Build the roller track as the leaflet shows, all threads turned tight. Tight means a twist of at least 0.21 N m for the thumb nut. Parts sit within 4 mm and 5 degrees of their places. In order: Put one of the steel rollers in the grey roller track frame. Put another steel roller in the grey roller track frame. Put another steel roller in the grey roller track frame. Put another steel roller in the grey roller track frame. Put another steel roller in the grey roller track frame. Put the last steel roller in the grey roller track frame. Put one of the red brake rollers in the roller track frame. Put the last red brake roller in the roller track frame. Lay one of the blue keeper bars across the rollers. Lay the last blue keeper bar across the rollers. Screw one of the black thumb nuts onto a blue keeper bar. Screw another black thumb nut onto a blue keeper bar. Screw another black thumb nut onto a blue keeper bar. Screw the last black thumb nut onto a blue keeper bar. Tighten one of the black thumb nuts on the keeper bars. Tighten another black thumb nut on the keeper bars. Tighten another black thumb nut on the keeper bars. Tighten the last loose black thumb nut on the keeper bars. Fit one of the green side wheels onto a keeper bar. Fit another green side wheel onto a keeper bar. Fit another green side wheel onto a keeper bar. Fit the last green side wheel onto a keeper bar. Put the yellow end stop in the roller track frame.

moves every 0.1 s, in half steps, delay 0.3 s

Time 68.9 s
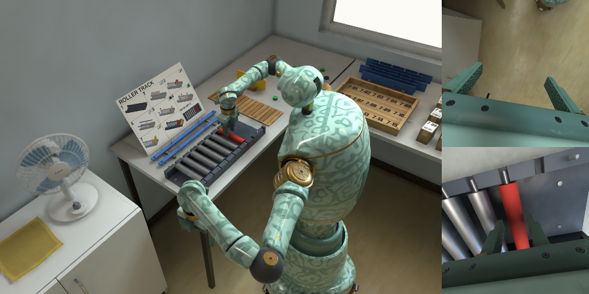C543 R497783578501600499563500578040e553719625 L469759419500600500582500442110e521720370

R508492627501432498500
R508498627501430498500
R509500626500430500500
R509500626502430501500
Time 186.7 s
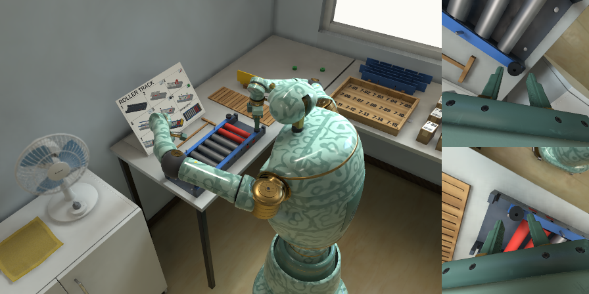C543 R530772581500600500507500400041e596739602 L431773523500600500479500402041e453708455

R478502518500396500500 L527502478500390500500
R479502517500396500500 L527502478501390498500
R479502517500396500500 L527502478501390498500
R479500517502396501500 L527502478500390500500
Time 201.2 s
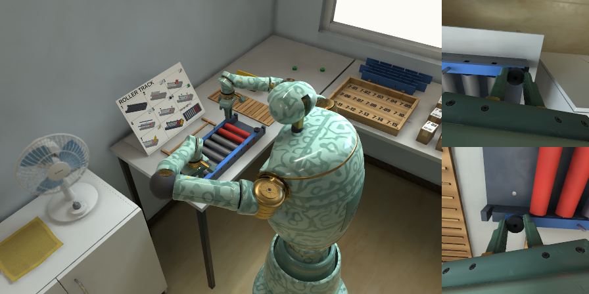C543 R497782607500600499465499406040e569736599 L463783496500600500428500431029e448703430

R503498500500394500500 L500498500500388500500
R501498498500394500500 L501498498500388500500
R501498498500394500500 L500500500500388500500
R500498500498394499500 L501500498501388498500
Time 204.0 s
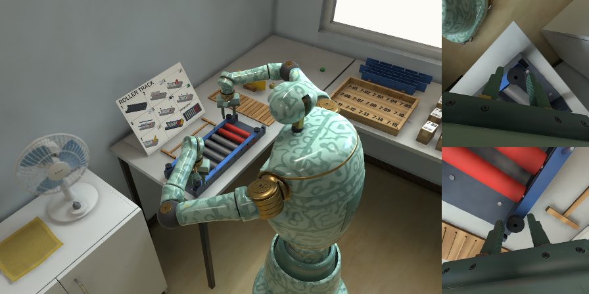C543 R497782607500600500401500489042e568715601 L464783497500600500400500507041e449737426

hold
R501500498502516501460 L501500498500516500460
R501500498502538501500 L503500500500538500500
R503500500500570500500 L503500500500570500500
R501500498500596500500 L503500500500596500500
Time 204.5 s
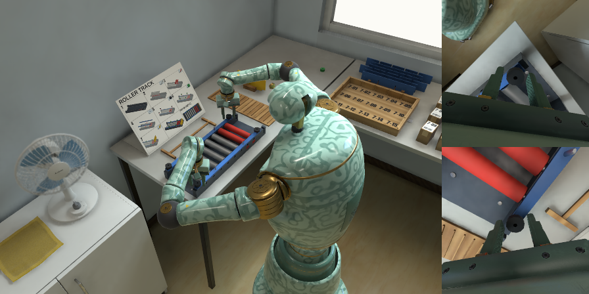C543 R497782607501600500401501488042e568715601 L464783497500600500400500506041e449737426

R501500498500610500500 L503500500500608500500
R501500498502614501500 L501500498500612500500
R501500498502614501500 L501500498499612502500
R501500498502612501500 L503500500499612502500
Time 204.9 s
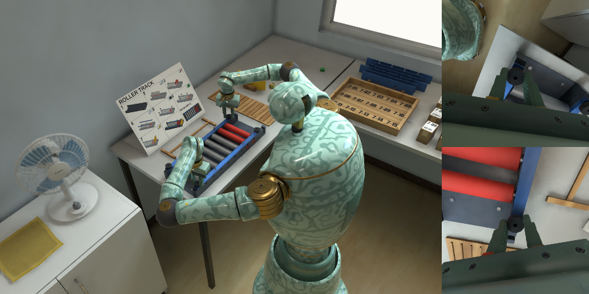C543 R497782607501600500406501534028e568716601 L464783497500600500414500551027e448734426

R501500498502612501500 L502498501499612502500
R501500498502614501500e504522501 L502498501499612502500
R501500498502612501500 L502498501499612502500
R501500498500612500500 L502498501500612503500
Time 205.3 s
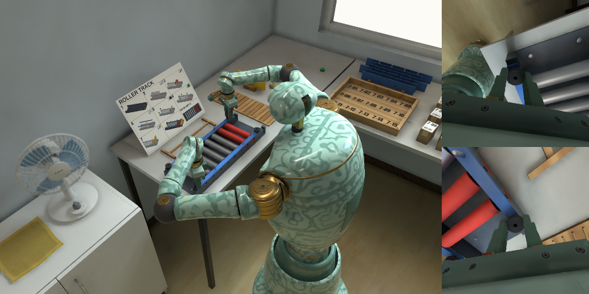C543 R497782607501600500453501588028e568719601 L464783497500600500468500595027e447727426

R501500498500614500500 L502498501500612503500
R501500498500614500500 L502498501500612503500
R501500498501614498500 L502498501500612503500
R503500500501614498500 L502498501500612503500
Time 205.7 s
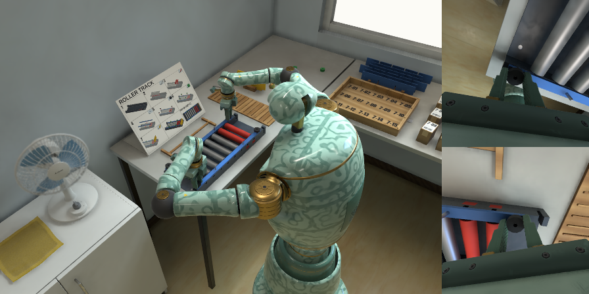C543 R497782607500600499542501591028e569723602 L464783497501600500556499583027e446722426

R503500500500614500500 L502498501500614503500
R503500500500612500500 L502498501500614503500
R502500501500612500500 L502498501502612504500
R502500501500614500500 L502498501502612504500
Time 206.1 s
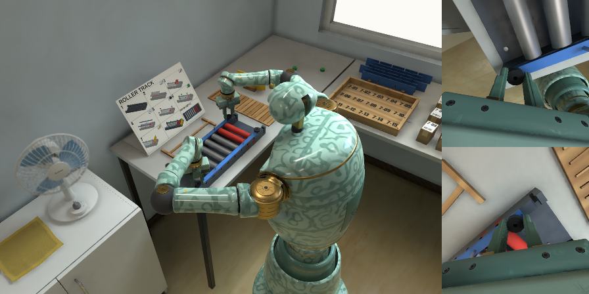C543 R497782607500600499596500530027e569726601 L464783497501600500599499515027e446717427

R503500500501612498500 L502498501502610504500
R503500500501612498500 L502498501502610501500
R503500500500614500500 L502498501502612501500
R503500500502606501500 L502498501502612501500
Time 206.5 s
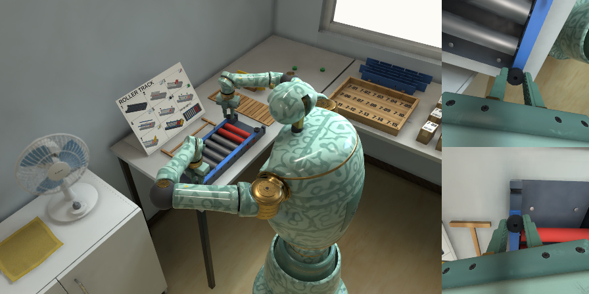C543 R497782607500600499591500458027e569729601 L464783496501600500584499445027e447712428

R503500500500568500500 L502498501502614501500
L502498501502614501500
L502498501502612501500
R503500500500500500500 L502496501502604501500
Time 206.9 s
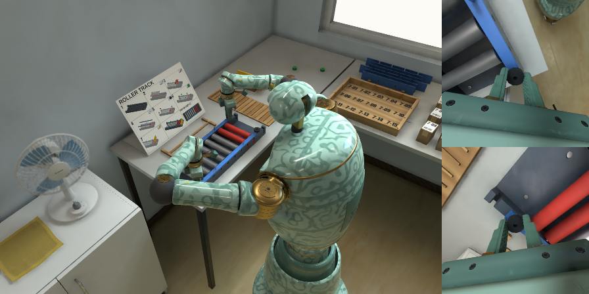C543 R497782607499600499523500403027e569733600 L463783496501600500507499400027e447708429

L502496501502566501500
hold
L502496501502504501500
hold
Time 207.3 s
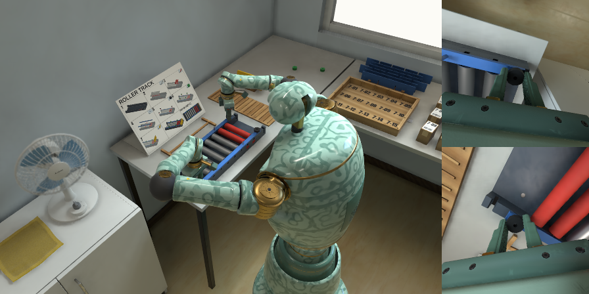C543 R497782607499600499512500401027e569734600 L463783496501600500433500426027e448704430

R503500500500496500514 L502496501502498501514
R503500500500482500500 L502496501502484501500
R500498500500464500500 L502498501502462501500
R500498500500434500500 L501500498501430498500e500504497
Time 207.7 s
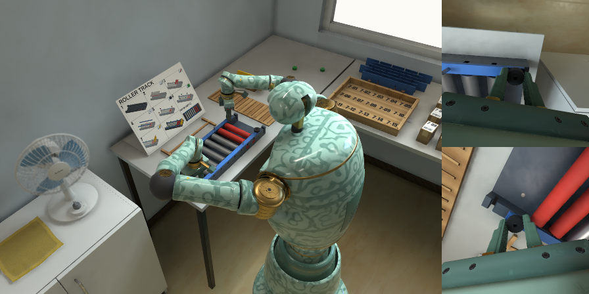C543 R497782607499600499511500401027e569734600 L463783496500600500425500434027e448704430

R500498497500408500500 L501500498501404498500
R501498498500396500500 L501500498500392500500
R500498500500392500500 L501500498500388500500
R500498500500392500500 L500500500501388498500
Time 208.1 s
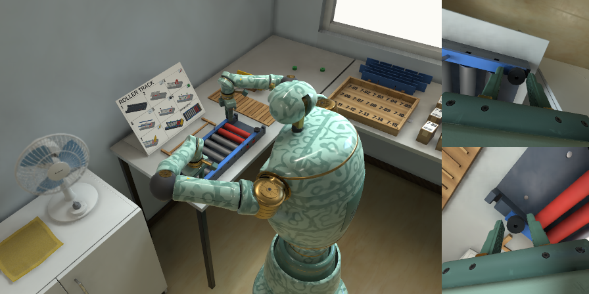C543 R497782607500600499538499407041e569732600 L464783497500600500446500416041e448704429

R501498498500394500500 L498498499501388498500
R501498498500394500500 L501498498501388498500
R500498500498394499500 L501498498500388500500
R500498500498392499500 L501500498500388500500
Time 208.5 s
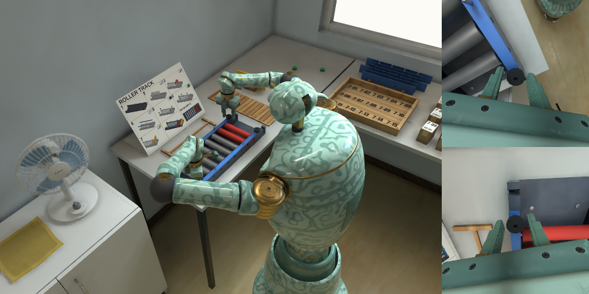C543 R497782607500600499592500461041e569728601 L464783497500600500524500403041e447707429

R500498500499392502500 L500500500500388500500
R501498498499392502500 L501500498501388498500
R503498500500394500500 L501500498501390498500
R501500498500394500500 L501500498500388500500
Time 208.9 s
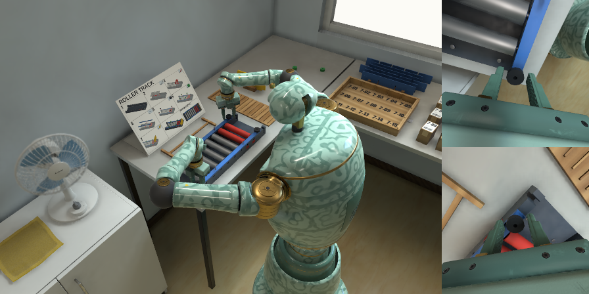C543 R497782607501600499593499537041e569725601 L464783497500600500587500451041e447712428

R500498500500394500500 L500500500500388500500
R500498500498394499500 L502498501500388500500
R500498500498394499500 L501498498500388500500
R501500498499392502500 L501500498501388498500
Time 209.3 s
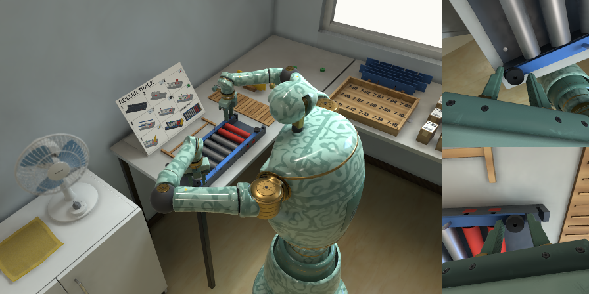C543 R497782607500600500539500592041e569722601 L464783496500600500595500531041e446717427

R501498498499394502500 L501500498501390498500
R503498500500394500500 L501500498500388500500
R500498500500394500500 L500500500500388500500
R500498500498394499500 L502500501500388500500
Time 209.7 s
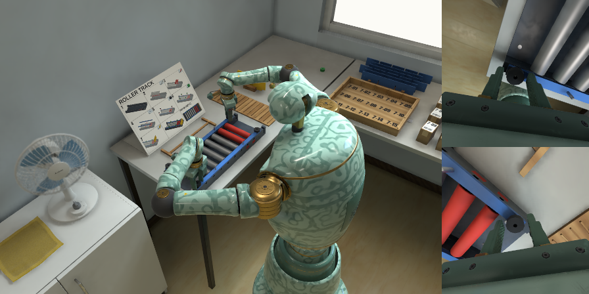C543 R497782607500600500463500593041e568719601 L464783497500600500541500591041e447722426

R500498500498394499500 L503498500500390500500
R500498500500392500500 L501498498501388498500
R501500498500400500500 L501500498501388498500
R501498498500436500500 L500500500500388500500
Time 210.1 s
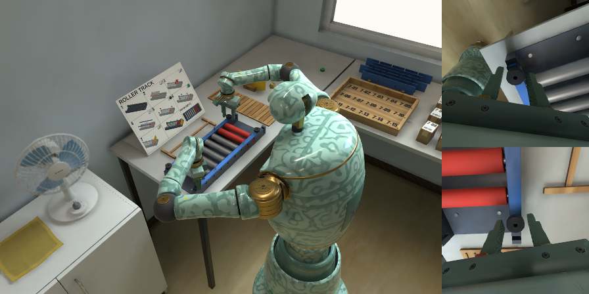C543 R497782607500600500408501540041e568716601 L464783497500600500462500592041e447728426

L502500501500398500500
L501500498500436500500
L501500498500476500500
hold
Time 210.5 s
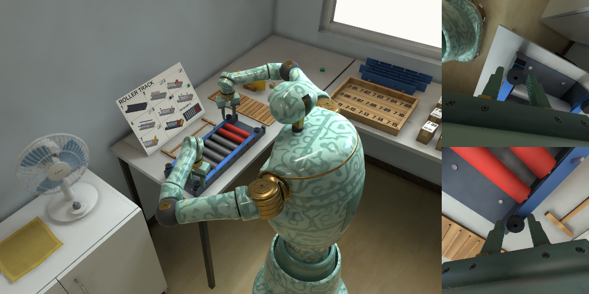C543 R497782607500600500403500477041e568714601 L464783497500600501410500544041e448734426

hold
R500500500500516500460 L501500498500518500460
R500502500500538500500 L501500498500538500500
R501500498500570500500 L501500498500568500500
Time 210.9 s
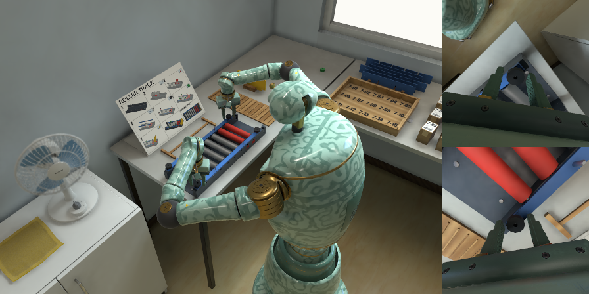C543 R497782607500600500404500473041e568714601 L464783497500600500400500506041e449736426

R501500498500596500500 L501500498500596500500
R501500498502610501500 L501500498499610502500
R501500498502612501500 L501500498499612502500
R501500498500614500500 L501500498499612502500
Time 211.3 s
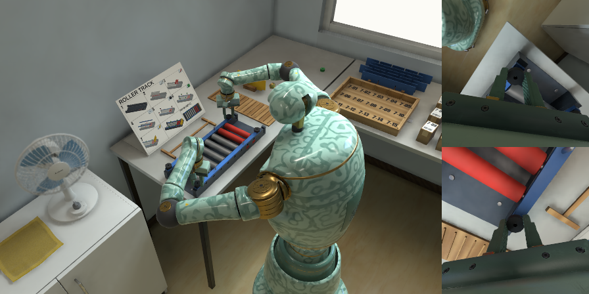C543 R497782607500600500400500501027e568715601 L464783497500600501405500532027e448734426

R501500498500614500500 L500500500499612502500
R501500498502612501500e502520501 L500498500499612502500
R501500498502612501500 L500498500499612502500
R500500500502614501500 L500498500499612502500
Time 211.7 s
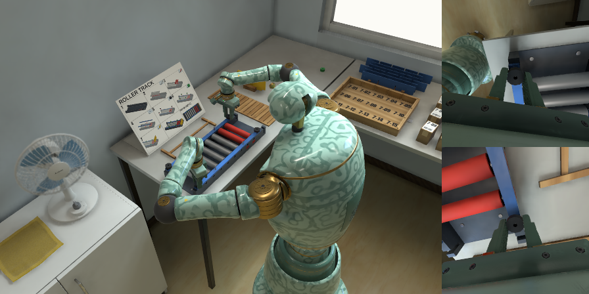C543 R497782607501600500432501573027e568718601 L464783497500600501459500591027e447728426

R500500500502614501500 L500498500500612503500
R500500500503612500500 L500498500500612503500
R500500500503612500500 L502498501500612503500
R500500500503612500500 L502498501500612503500
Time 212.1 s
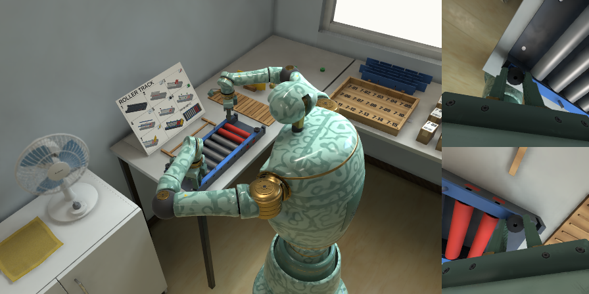C543 R497782607501600499508501600027e569721601 L464783497501600500539500592027e447722426

R500500500503614500500 L502498501500612503500
R502500501503614500500 L502498501500612503500
R502500501501614498500 L502498501500612503500
R502500501501612498500 L502498501500612503500
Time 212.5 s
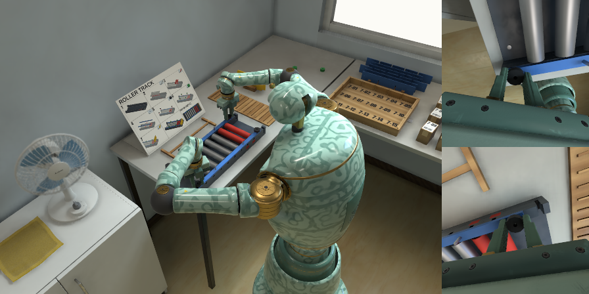C543 R497782607500600498579501562027e569724601 L464783496501600500594499534027e446717426

R502500501501612498500 L502498501500612503500
R502500501501614498500 L502498501502612504500
R502500501501614498500 L502498501503612502500
R503500500501614498500 L502498501502614501500
